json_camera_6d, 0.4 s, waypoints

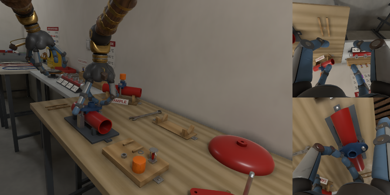R -201 29 757, -9 95 28, -92 -19 35, 11, tips 0 -15 162, 136 0 166, 0 15 162, -139 0 164. L -494 -164 917, 9 77 63, -100 9 3, 110, tips 0 65 179, 64 0 179, 0 -65 179, -65 0 178. Base. Camera 1238, 9 -95 -29
{"right": {"position": [-0.201, 0.029, 0.757], "rotation": [-0.388, 0.228, -0.893, -0.917, -0.192, 0.349], "gripper": 0.011, "thumb": [0.000, -0.015, 0.162], "index": [0.136, 0.000, 0.166], "middle": [0.000, 0.015, 0.162], "ring": [-0.139, 0.000, 0.164]}, "left": {"position": [-0.494, -0.164, 0.917], "rotation": [0.034, 0.628, -0.777, -0.995, 0.093, 0.031], "gripper": 0.110, "thumb": [0.000, 0.065, 0.179], "index": [0.064, 0.000, 0.179], "middle": [0.000, -0.065, 0.179], "ring": [-0.065, 0.000, 0.178]}, "base": [0.000, 0.000, 0.000]}

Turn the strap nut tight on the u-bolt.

{"right": {"position": [-0.200, 0.030, 0.755], "rotation": [-0.931, 0.022, -0.364, -0.354, -0.300, 0.886], "gripper": 0.000, "thumb": [0.000, -0.010, 0.159], "index": [0.128, 0.000, 0.171], "middle": [0.000, 0.008, 0.158], "ring": [-0.128, 0.000, 0.170]}, "left": {"position": [-0.494, -0.164, 0.917], "rotation": [0.034, 0.629, -0.777, -0.995, 0.092, 0.031], "gripper": 0.110, "thumb": [0.000, 0.064, 0.179], "index": [0.065, 0.000, 0.179], "middle": [0.000, -0.065, 0.179], "ring": [-0.065, 0.000, 0.179]}, "base": [0.000, 0.000, 0.000]}
